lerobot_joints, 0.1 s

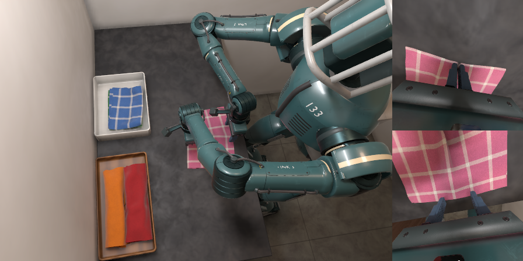R joints 72 27 -102 134 62 -88 108, 252 -65 38, 5 0 -100, 1 -100 0, 59. L joints 94 -4 -122 83 -78 59 81, 404 -62 14, -4 -1 -100, 0 -100 1, 5. Torso joints 325. Camera 511 372 1063, -12 -40 -91, -99 15 6
{"right_j1.pos": 72.4, "right_j2.pos": 27.3, "right_j3.pos": -101.8, "right_j4.pos": 133.6, "right_j5.pos": 62.2, "right_j6.pos": -87.9, "right_j7.pos": 108.1, "right_grip.pos": 54, "left_j1.pos": 94.4, "left_j2.pos": -3.6, "left_j3.pos": -121.8, "left_j4.pos": 82.7, "left_j5.pos": -77.7, "left_j6.pos": 59.0, "left_j7.pos": 80.9, "left_grip.pos": 5, "t1.pos": 324.9}

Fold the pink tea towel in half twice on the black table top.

{"right_j1.pos": 72.4, "right_j2.pos": 27.3, "right_j3.pos": -101.7, "right_j4.pos": 133.6, "right_j5.pos": 62.3, "right_j6.pos": -87.9, "right_j7.pos": 108.0, "right_grip.pos": 54, "left_j1.pos": 93.9, "left_j2.pos": -3.6, "left_j3.pos": -122.0, "left_j4.pos": 82.2, "left_j5.pos": -77.4, "left_j6.pos": 59.1, "left_j7.pos": 80.3, "left_grip.pos": 0, "t1.pos": 324.6}
